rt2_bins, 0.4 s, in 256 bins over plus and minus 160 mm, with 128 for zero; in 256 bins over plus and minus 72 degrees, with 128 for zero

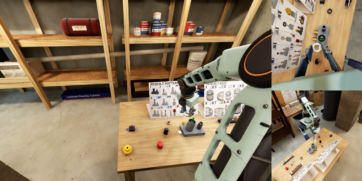R 477 -242 200, 18 -34 -92, -90 -44 -1, 36. Base. Camera 8 128 697, 83 -7 -56, -8 -100 0

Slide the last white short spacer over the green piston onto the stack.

0 122 91 98 127 128 120 255 128 128 128
